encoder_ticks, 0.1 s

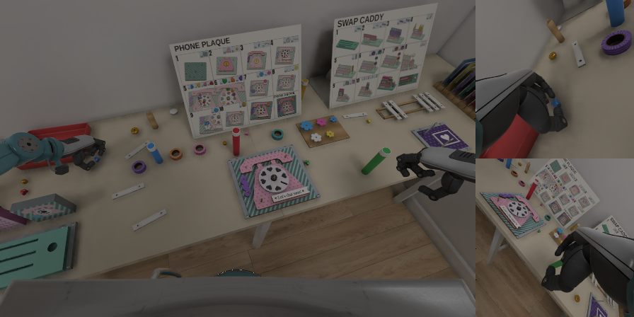R joints -35 59 37 127 77 -61 -16, 339 -391 953, 0 1 -100, 87 50 0, 16, tips 17 25 107, 17 68 108, 6 44 74. L joints 45 59 -65 61 102 -27 -37, 510 471 780, 0 0 -100, -95 30 0, 13, tips 17 -27 106, 18 -67 108, 6 -44 74. Torso joints 346. Base. Head 0 57. Camera 125 0 1388, 54 0 -84, 0 -100 0
1648,2724,2464,3491,2922,1353,1867,16,17,25,107,17,68,108,6,44,74,2555,2724,1310,2746,3210,1737,1631,13,17,-27,106,18,-67,108,6,-44,74,346,0,0,2048,2048,2699

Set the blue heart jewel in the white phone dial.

1648,2724,2464,3491,2922,1353,1867,16,17,26,107,17,69,107,6,44,74,2555,2724,1310,2746,3209,1738,1632,8,18,-32,106,19,-62,108,6,-44,75,346,0,0,2048,2048,2699
